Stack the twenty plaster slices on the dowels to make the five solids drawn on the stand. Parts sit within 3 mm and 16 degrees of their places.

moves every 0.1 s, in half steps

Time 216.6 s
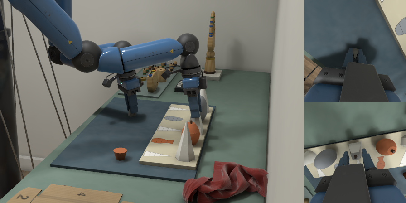C519 R538634615517599496478500403043e449583604 L483648662515599508545500411017e411603704

hold
L500500500500500500494
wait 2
R489496502 L500490500
R477494505 L503480498
R457494506 L513466487500502500500
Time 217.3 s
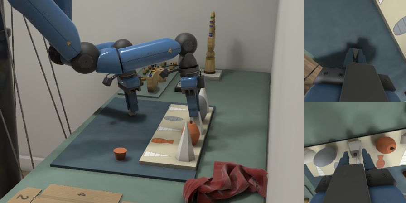C519 R535634615517599496478500403043e447585604 L484647661515599508545500411016e412603704

R439492501500500500509 L529454475500504500500
R422496481 L547448458500514500500
R414500457 L563450446500526500500
R414502438 L573454435502530499500
R418502426 L578460432502530499500
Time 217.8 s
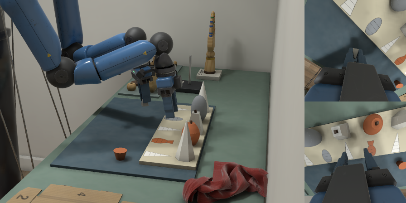C519 R515632608517598496478500403052e428596599 L498634649516598505530500405016e428602691

R424502418 L579466431500532500500
R428504416 L581468430498532501500
R430504416 L582472432499532498500
R429504414 L582476432499532498500
R430504416 L579482431499530498500
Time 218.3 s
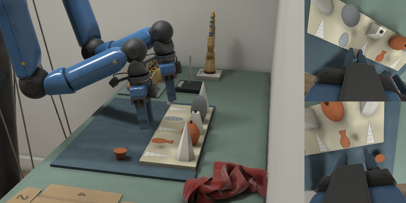C519 R495633585517598496478500403052e409602593 L520626630517599501500501400016e450594675

R433504420 L578486432499528498500
R438504432 L566492444499524498500
R448506448 L552496455499520498500
R464504466 L536500470500514500500
R478502481 L520500483500508500500
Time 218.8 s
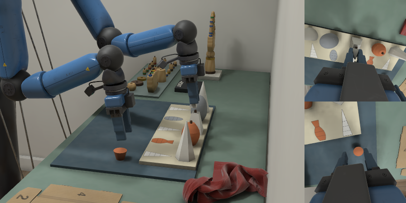C519 R480635569517598496478500403052e397603593 L536624616517599497479501402016e464582664

R490500492 L509500492
hold
hold
hold
hold
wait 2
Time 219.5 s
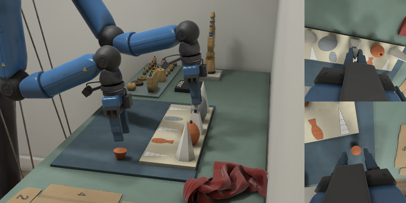C519 R478635568517599496478500403052e397603593 L538624615517598497478501403016e465581664

R499510498 L499502503498498501500
R499522498 L499506503498496501500
R500536500 L500512500500496500500
R500546500 L500514500
R500544500 L500514500
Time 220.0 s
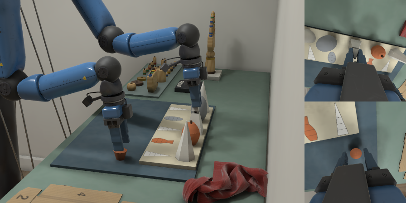C519 R478643568516599496478500403052e395603594 L538627615517599497480500402016e465582664

R500536500499500498494 L500512500500500500516
R500524500 L498508501
R498514501
R498506501500500500494
hold
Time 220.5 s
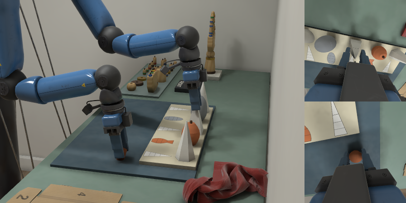C519 R478648568517598495478499403040e393603594 L537628615517599497480500402032e464582664

R500498500500500500494
hold
hold
hold
R500490500502500499494 L492496503
R503478501 L482494505
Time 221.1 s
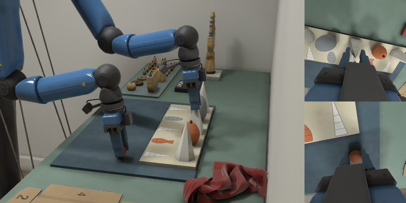C519 R478647568517598496478500403038e393603594 L536628616517599497480500402032e464583665

R516462506 L467494507
R533452515 L452492514499500498500
R555446524 L440492533500500496500
R574446531 L436492548500502496540
R586450535 L435490558498502494540
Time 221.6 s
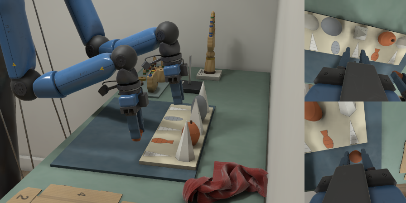C519 R492634573517598496478500403038e406602591 L522625624520598496479500402032e452592672

R593456538500500500500 L436490564498502494540
R594462540 L440492566498502494540
R594466540 L441494568498502494540
R596472539 L440494566500500493540
R593480538 L442496562500500493530
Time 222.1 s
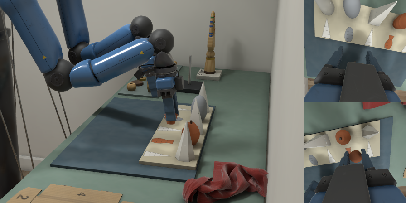C519 R519625584517599496477500403037e431595591 L505623642527596494478500402072e434601687

R581486534 L449500554498502494500
R565492528 L458502543500502496500
R544498517 L470502528501500497500
R527500509 L482502516
L492502505500500500500
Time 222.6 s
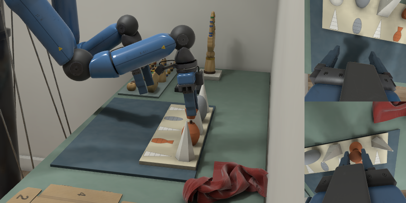C519 R532623590517598496477500403037e445587593 L496624651530595493477500403094e421603697

R503500501
hold
R498500501
hold
hold
hold
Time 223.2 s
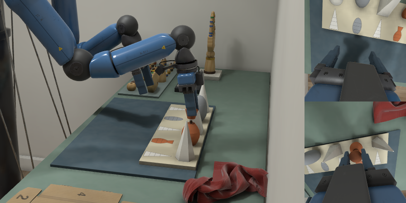C519 R532624590517598496477500403037e445587593 L496624650530595493477500403094e421603697

R500500500507500500500
R498500501513500499500
R500502500511500498500
R500506500
R498510501
